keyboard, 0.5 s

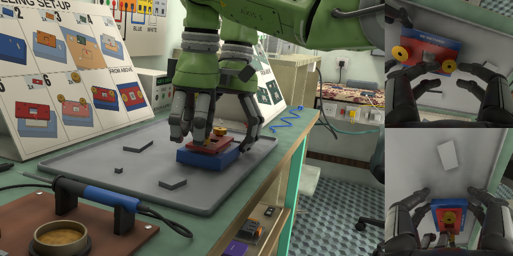R 76 197 719, -6 99 -12, 91 1 -41, 72, tips 18 -44 147, 18 44 146, -18 45 146, -18 -45 146. L 14 180 625, 0 100 0, -18 0 -98, 30, tips 18 23 131, 18 -23 130, -18 -22 130, -18 23 130. Base. Camera 222, 2 24 97, 100 -8 0

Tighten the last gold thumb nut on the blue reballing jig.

L> d8 s16 q61 x1
